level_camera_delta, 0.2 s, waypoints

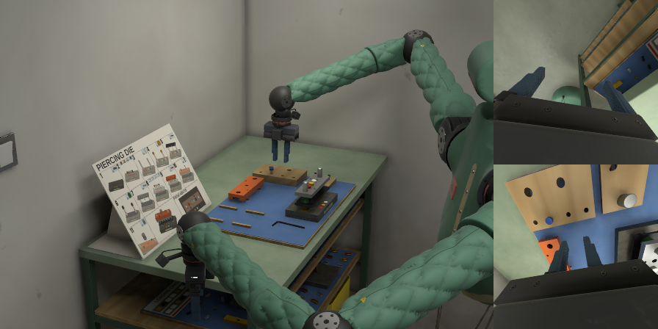R 112 840 2279, -1 100 0, 91 1 -42, 29. L -128 963 1552, 0 100 0, 0 0 100, 110. Base. Camera 960, 0 35 94, 100 0 0

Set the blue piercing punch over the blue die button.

R476510541503500503503 L501499500500500500500 B500500500
